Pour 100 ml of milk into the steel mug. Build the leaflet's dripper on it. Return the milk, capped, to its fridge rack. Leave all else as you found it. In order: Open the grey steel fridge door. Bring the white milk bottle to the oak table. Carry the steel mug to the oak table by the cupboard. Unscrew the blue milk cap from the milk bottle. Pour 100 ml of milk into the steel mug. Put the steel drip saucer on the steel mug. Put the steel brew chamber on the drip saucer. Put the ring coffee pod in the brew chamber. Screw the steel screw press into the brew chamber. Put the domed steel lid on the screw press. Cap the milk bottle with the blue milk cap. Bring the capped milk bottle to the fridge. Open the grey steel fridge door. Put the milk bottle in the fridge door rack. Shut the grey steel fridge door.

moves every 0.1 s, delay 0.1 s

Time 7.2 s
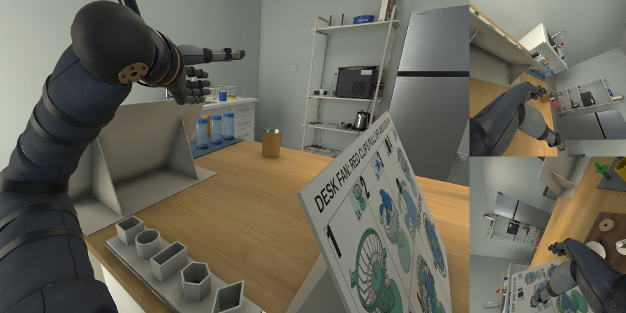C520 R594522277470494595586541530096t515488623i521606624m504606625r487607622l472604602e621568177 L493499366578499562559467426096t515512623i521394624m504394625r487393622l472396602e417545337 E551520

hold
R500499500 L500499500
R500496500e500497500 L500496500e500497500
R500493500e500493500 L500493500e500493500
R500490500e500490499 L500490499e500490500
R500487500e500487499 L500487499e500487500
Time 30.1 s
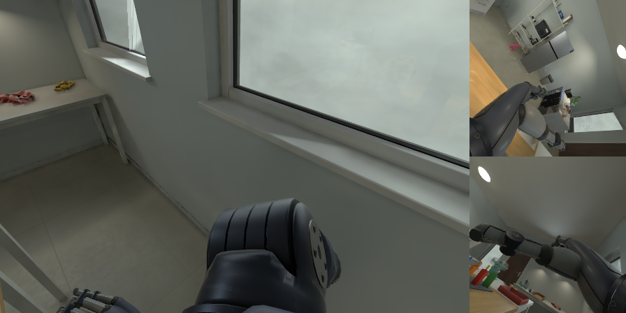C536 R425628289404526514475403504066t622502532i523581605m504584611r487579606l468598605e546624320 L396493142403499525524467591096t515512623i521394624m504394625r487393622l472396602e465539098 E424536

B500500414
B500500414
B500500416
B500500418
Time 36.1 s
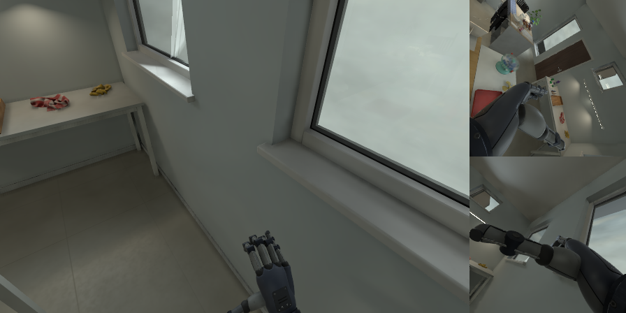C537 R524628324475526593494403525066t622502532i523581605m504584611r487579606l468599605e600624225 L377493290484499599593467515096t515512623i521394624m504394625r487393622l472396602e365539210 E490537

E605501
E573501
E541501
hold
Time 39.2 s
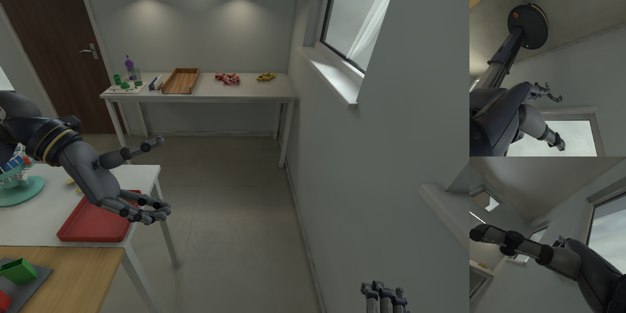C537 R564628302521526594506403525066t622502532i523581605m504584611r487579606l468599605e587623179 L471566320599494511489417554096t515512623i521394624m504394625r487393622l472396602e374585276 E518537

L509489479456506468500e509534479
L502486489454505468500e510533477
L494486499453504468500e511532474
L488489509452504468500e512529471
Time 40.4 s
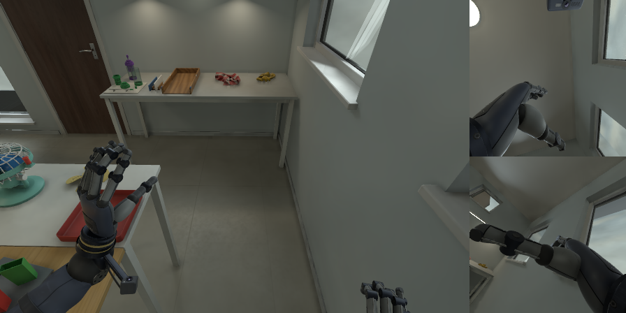C537 R565628302521526594506403525066t622502532i523581605m504584611r487579606l468599605e586624179 L453575335551467579520594527096t515512623i521394624m504394625r487393622l472396602e391615237 E518537

L486560509463503473500e518506466
L490561502465502474500e518503467
L494560496468502474500e517502468
L498557492471502475500e517500471
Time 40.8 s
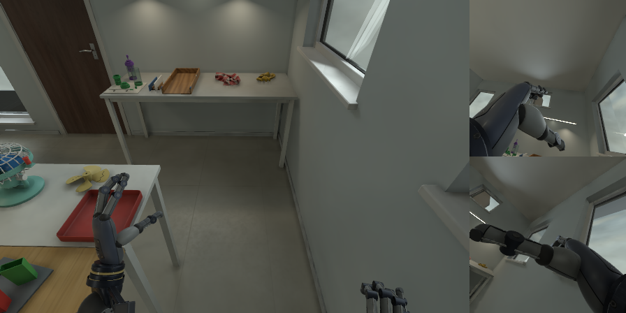C537 R564628302521526594506403525066t622501532i523581605m504584611r487579606l468599605e586624179 L448602338547493588557579477096t515512623i521394624m504394625r487393622l472396602e399617224 E518537

L502553488473501477500e516499474
L504549485476501479500e515497476
L506543484479501480500e514497478
L507538483482500481500e512497481
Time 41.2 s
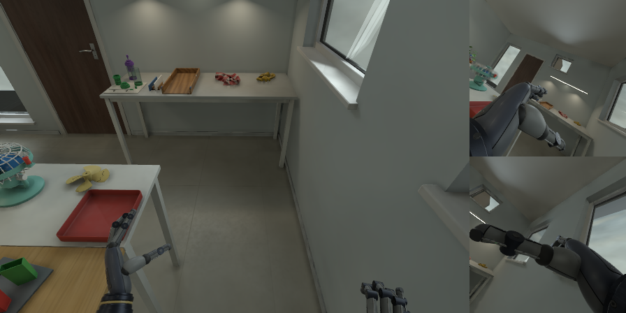C537 R564628302521526594506403525066t622501532i523581605m504584611r487579606l468599605e586623179 L449625333549509587577541452096t515512623i521394624m504394625r487393622l472396602e405616213 E518537

L508532484484500484500e511497484
L508526485487500487500e509496486
L506520488490500489500
L505516490492500491500
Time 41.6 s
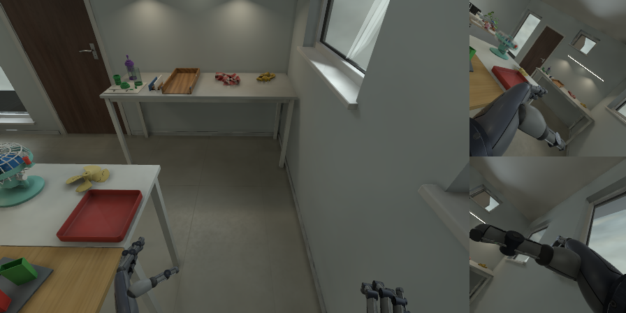C537 R564628302521526594506403525066t622501532i523581605m504584611r487579606l468599605e586623179 L452638326552515584584511446096t515512623i521394624m504394625r487393622l472396602e409615208 E518537

L504511493494500494500
L502506496496500496500
L501502498
hold
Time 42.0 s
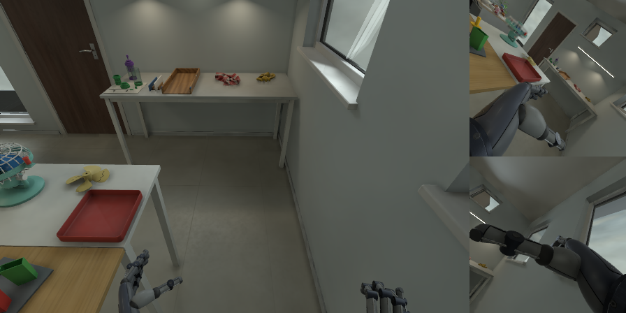C537 R564628302521526594506403525066t622501532i523581605m504584611r487579606l468599605e586623179 L454642324553517583584500446096t515512623i521394624m504394625r487393622l472396602e410614206 E518537

hold
R491500511 Lt500497501i500503501m500503500r500503500l500502501
R481500521 Lt500489501i500511501m500512500r500512500l500509504
R477500526 Lt500488501i500511501m500512500r500512500l500508504
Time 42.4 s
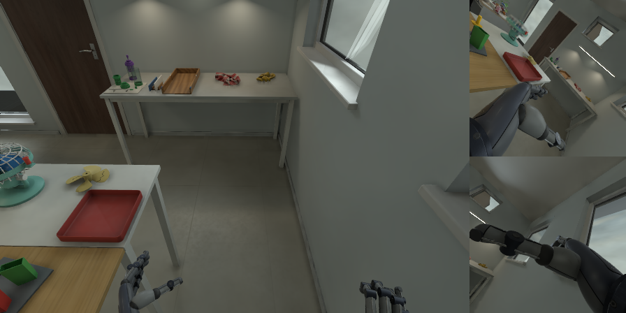C537 R562628305521525594506403525066t622501532i523581605m504584611r487579606l468599605e582627183 L454642324553517583584500446096t515510624i521397625m504396625r488396622l472397603e410614206 E518537

R478500524 Lt500494501i500504500m500502500r500506500
R487499515 L500499500t500480501i500511501m500505500r500503500l500502501
Lt500493500i500503500m500503500r500501500
R501500499 Lt501482500i500509501m500507500
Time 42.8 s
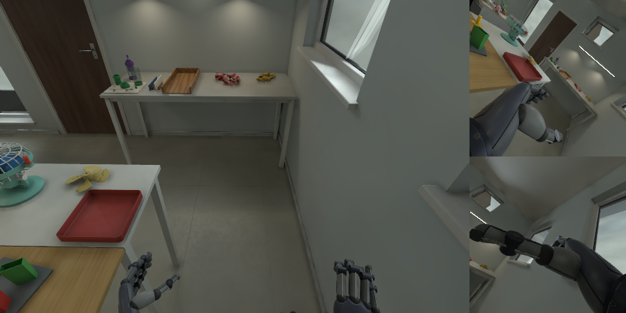C537 R555628313521526594506403525066t622501532i523581605m504584611r487579606l468599605e576632188 L454642323553517583584500446069t515492626i521410626m504406625r488406622l472405607e410614206 E518537

Lt500510499i500495499m500499500
Lm500499500
Lm500498500
L499501501
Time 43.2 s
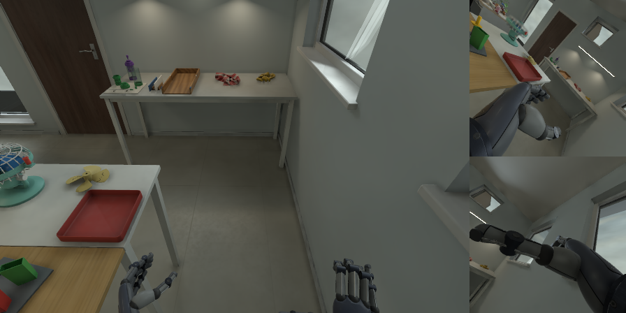C537 R555628313521526594506403525066t622501532i523581605m504584611r487579606l468599605e576632188 L454642324553517583584500446075t515497625i521407626m504407625r488406622l472405607e410614206 E518537

R500500500
hold
hold
B500500505
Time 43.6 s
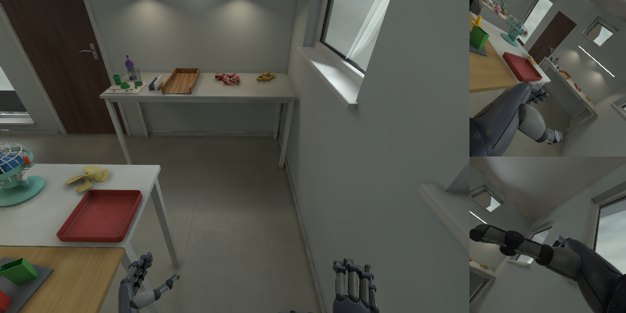C537 R555628313521526594506403525066t622501532i523581605m504584611r487579606l468599605e576632188 L454642324553517583584500446078t515500625i521406625m504407625r488406622l472405607e410614206 E518537

B500500518
B500500536
R499500500 L499500499500499500500 B500500551
B500500560
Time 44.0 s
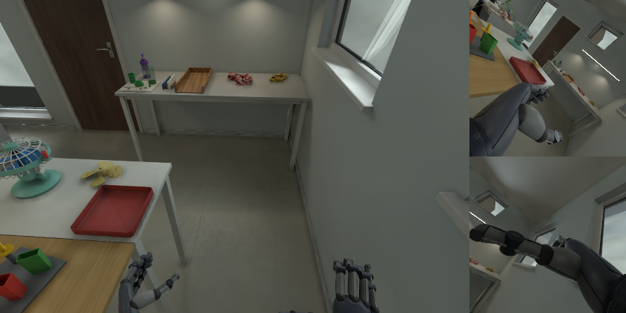C537 R555628313521526594506403525066t622501532i523581605m504584611r487579606l468599605e576632188 L454642324553517583584500446078t515500625i521406625m504407625r488406622l472405607e410614206 E518537

R499500501 L499500500 B500500563
B500500558
R500500500 B500500546
B500500528
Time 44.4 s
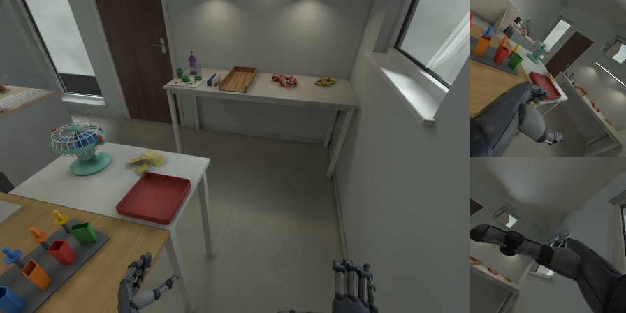C537 R555628313521526594506403525066t622501532i523581605m504584611r487579606l468599605e576632189 L453642324553517583584500446078t515500625i521406625m504407625r488406622l472405607e410614206 E518537

hold
R501500499 L502499500 B503500501
B508500499
R501500501 B513500499
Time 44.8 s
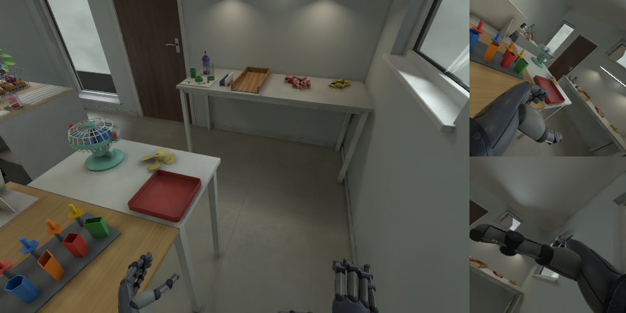C537 R555628313521525594506403525066t622501532i523581605m504584611r487579606l468599605e576632189 L454642324553517583584500446078t515500625i521406625m504407625r488406622l472405607e411614207 E518537

B518500499
L500501502 B523500500
B528500500
B533500500
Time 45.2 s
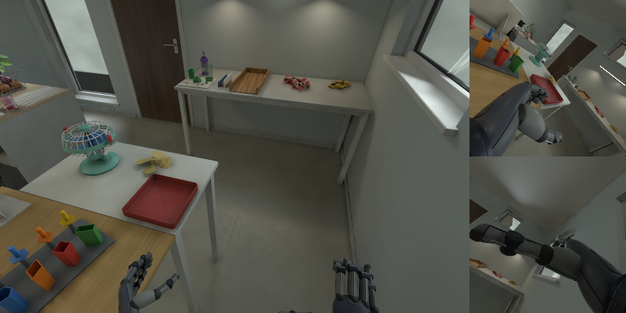C537 R555628313521525594506403525066t622501532i523581605m504584611r487579606l468599605e576632189 L454642324553517583585500447078t515500625i521406625m504407625r488406622l472405607e411614206 E518537

B538500500
B542500500
B545500500
B549500500
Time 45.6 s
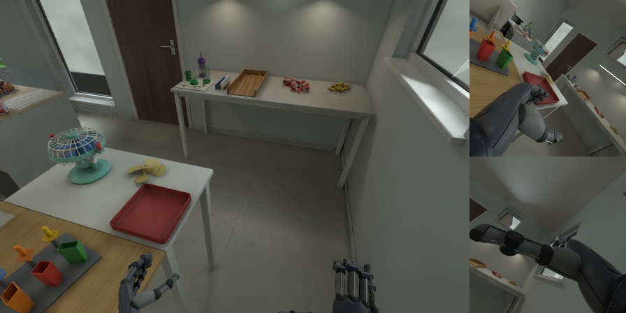C537 R555628313521526594506403525066t622501532i523581605m504584611r487579606l468599605e576632189 L454642324553517583584500447078t515500625i521406625m504407625r488406622l472405607e410614206 E518537

B553500500
B557500500
B561500500
B564500500
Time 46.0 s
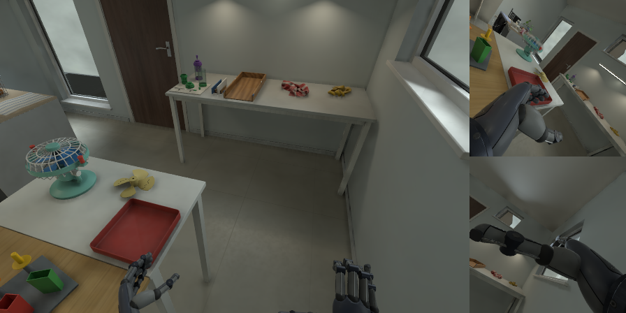C537 R555628313521525594506403525066t622501532i523581605m504584611r487579606l468599605e576632189 L454642324553517583584500447078t515500625i521406625m504407625r488406622l472405607e411614206 E518537

B566500500
B568500500
B570500500
B572500500
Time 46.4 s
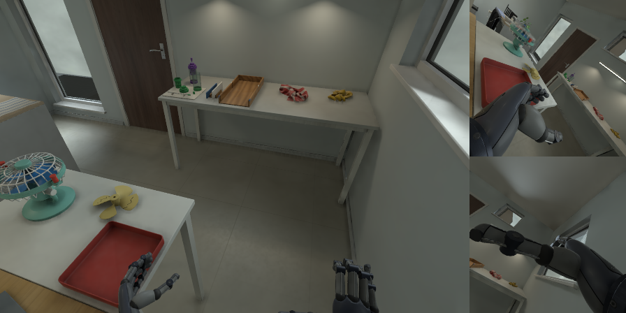C537 R555628313521526594506403525066t622501532i523581605m504584611r487579606l468599605e576632189 L454642324553517583584500447078t515500625i521406625m504407625r488406622l472405607e410614206 E518537

B573500500
B575500500
B576500500
B576500500
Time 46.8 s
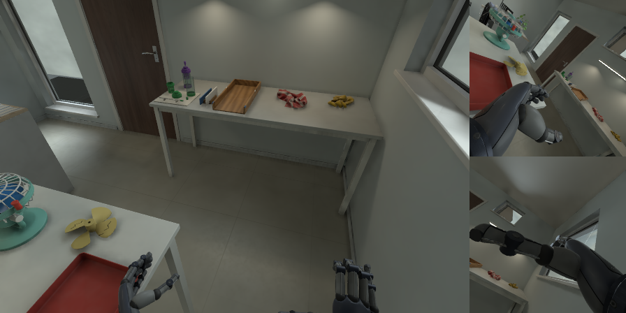C537 R555628313521526594506403525066t622501532i523581605m504584611r487579606l468599605e576632189 L454642324553517583584500447078t515500625i521406625m504407625r488406622l472405607e410614206 E518537

B576500500
B576500500
B575500500
B574500500
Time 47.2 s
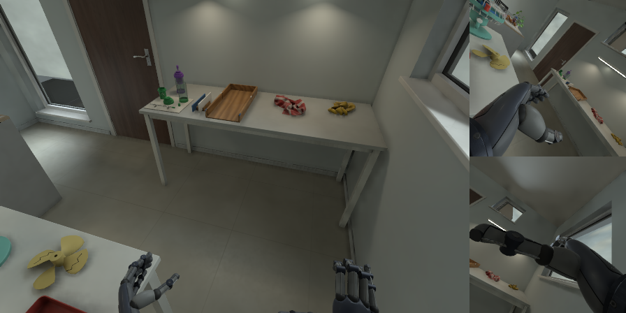C537 R555628313521526594506403525066t622501532i523581605m504584611r487579606l468599605e576632188 L454642324553517583584500447078t515500625i521406625m504407625r488406622l472405607e410614206 E518537

B573500500
B571500500
B569500500
B567500500
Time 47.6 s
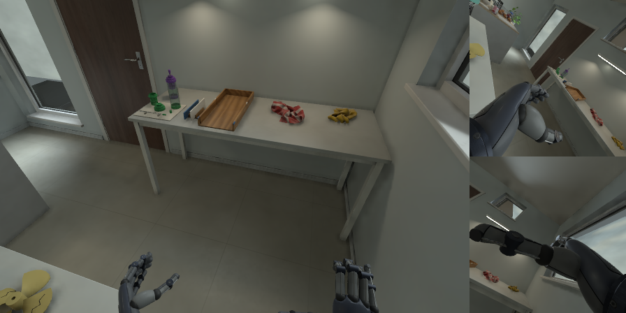C537 R555628313521526594506403525066t622501532i523581605m504584611r487579606l468599605e576632188 L454642324553517583584500447078t515500625i521406625m504407625r488406622l472405607e410614206 E518537

B565500500
B562500500
B559500500
B555500500
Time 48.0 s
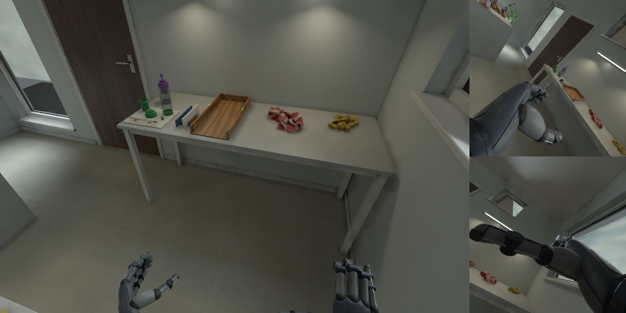C537 R555628313521526594506403525066t622501532i523581605m504584611r487579606l468599605e576632188 L454642324553517583584500447078t515500625i521406625m504407625r488406622l472405607e410614205 E518537

B551500500
B548500500
B544500500
B539500500
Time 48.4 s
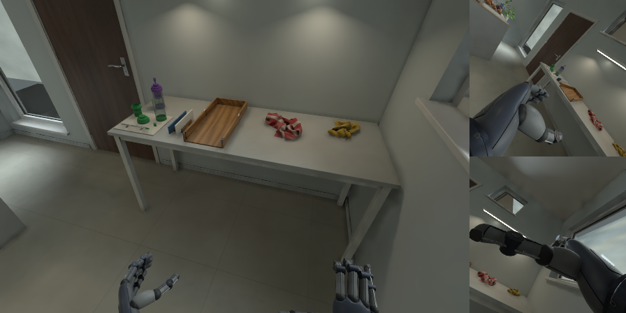C537 R555628313521526594506403525066t622501532i523581605m504584611r487579606l468599605e576632188 L454642324553517583584500447078t515500625i521406625m504407625r488406622l472405607e410614206 E518537

B535500500
B531500500
B526500500
B520500500
